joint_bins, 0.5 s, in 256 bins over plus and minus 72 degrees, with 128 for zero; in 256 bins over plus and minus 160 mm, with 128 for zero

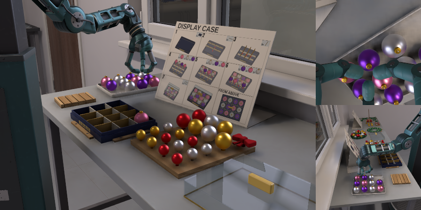R joints 43 36 61 -40 -90 -99, 394 -396 74, 0 0 -100, 59 81 -1, 17, tips 0 -17 137, 14 8 136, -14 8 136. Torso joints 713. Base. Camera -1078 -404 449, 94 -3 -33, -4 -100 -3

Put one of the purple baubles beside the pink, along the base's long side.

128 129 117 129 135 134 30 128 128 128 128 128 128 128 128 128 128 128 128 128
